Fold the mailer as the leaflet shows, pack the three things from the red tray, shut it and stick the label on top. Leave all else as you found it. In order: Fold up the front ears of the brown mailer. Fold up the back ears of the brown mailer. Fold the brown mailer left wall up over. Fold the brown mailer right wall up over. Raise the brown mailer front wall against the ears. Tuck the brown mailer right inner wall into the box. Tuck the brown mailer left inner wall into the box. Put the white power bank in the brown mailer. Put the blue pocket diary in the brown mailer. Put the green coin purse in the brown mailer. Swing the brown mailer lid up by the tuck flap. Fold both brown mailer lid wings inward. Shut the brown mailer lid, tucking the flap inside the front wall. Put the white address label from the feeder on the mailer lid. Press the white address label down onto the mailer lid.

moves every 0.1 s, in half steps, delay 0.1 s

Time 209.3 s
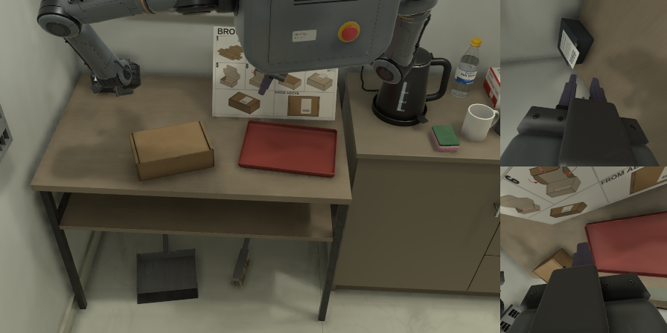C543 R514761623468595507592533480000e604707586 L394762635464558573515581443028e396654550

L453534555515518517500
L474550558508510507500
L486554551
L496536528
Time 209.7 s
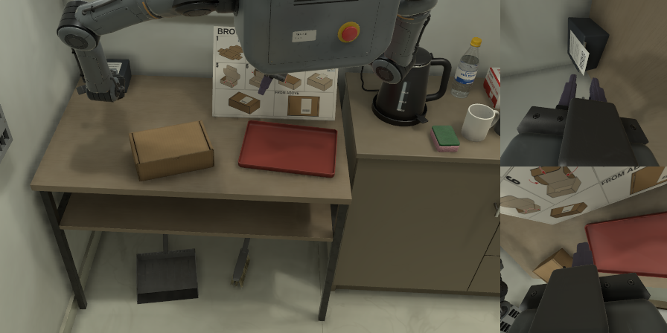C543 R514761624468595507592533480000e604707586 L384770647467547582499587450028e403667556

L500514509
hold
hold
L494510520
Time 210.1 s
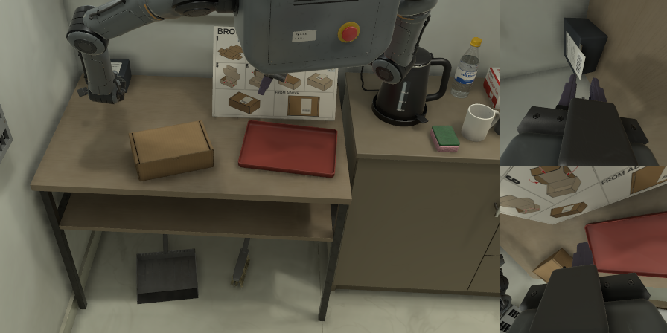C543 R514761624468595507592533480000e604707586 L383773649467547582499587450028e407672559

L487518539
L487518543
L486516537500498500500
L488514532
